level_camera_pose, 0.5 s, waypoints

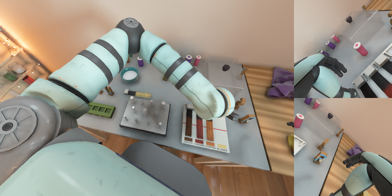R 433 387 69, 0 100 0, 47 0 88, 81, tips 13 -10 103, 18 89 104, 3 90 105. L 182 432 225, 0 100 0, -22 0 -98, 39, tips 13 -14 105, 18 -65 105, 3 -65 105. Base. Head 28 52. Camera 1344, -6 86 52, 100 7 0
R608597267500600500547500588081t500500500i500500500m500500500 L546608306500600500478500402039t500500500i500500500m500500500 B500500500 E500500

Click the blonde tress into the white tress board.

L546600306500600500478500402039 E498500
